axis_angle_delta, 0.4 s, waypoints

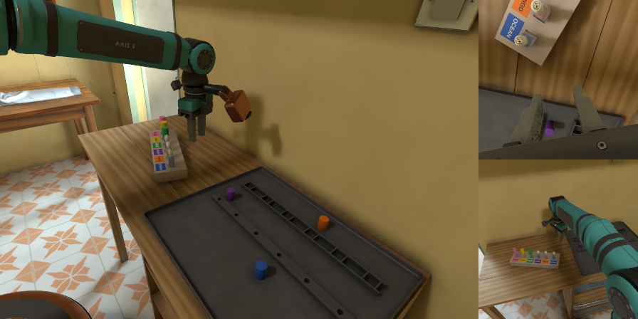R 709 7 921, 0 1 -100, 93 36 0, 38. Camera 289 -605 1278, 60 61 -51, 73 -68 5

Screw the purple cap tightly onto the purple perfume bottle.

position: -0.1 -11.4 -2.1; rotation: -0.01 -0.01 1.00 46.2
